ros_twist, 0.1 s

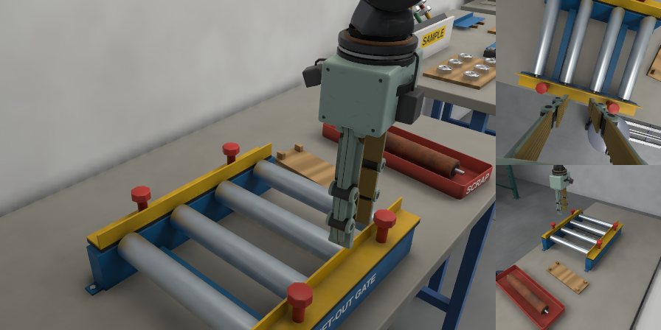R 489 508 200, 0 1 -100, 14 -99 -1, 54. Base. Camera 224 1004 611, 59 -62 -51, -73 -69 -1

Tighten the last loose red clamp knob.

twist: {linear: {x: 0.005, y: -0.117, z: 0.002}, angular: {x: -0.02, y: 0.00, z: 1.43}}
gripper: {position: 0.054}
cmd_vel: {linear: {x: 0.000, y: 0.000}, angular: {z: 0.00}}
